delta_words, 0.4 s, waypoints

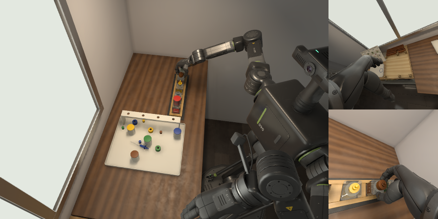R 118 1030 1103, 1 100 0, -76 1 65, 37, tips 15 20 124, 23 73 126, 7 72 126, -10 40 66, -21 39 59. L 106 594 140, 0 100 0, 96 0 28, 96, tips 15 12 123, 21 -106 124, 4 -106 125, -13 -107 122, -28 -104 102. Base. Camera 1154, 0 79 61, 100 0 0

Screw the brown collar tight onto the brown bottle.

R left 1 up 1 away 2 ccw 19 tipleft 1 close 25t500507500i500491500m500491500r500500500l500500500 L left 1 tipaway 0 B500500500
